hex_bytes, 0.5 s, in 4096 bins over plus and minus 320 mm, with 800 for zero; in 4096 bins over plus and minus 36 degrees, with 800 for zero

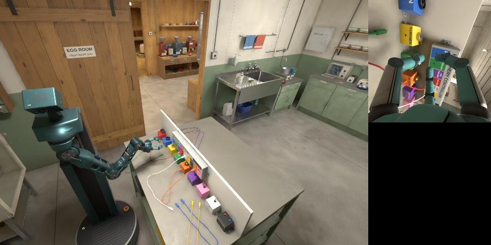R -172 911 1025, 74 34 58, 50 -86 -12, 27, tips 0 -22 153, 19 11 153, -19 11 152. Base. Camera 1943, 2 56 83, 100 -3 0

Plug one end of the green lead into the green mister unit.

78F6657F69876FBC23CEC800800800800800800800800800800800800
